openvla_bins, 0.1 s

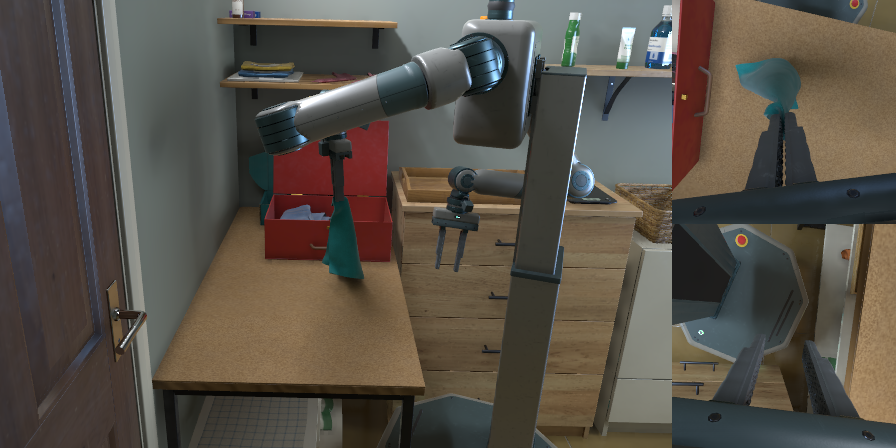R 327 123 1731, -14 97 18, -99 -15 2, 44. L 8 -78 1648, 6 94 34, 34 30 -89, 4. Base. Camera 1548, 2 -94 -34

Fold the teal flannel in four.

128 128 128 128 128 128 87 128 128 128 128 128 128 0 128 128 128
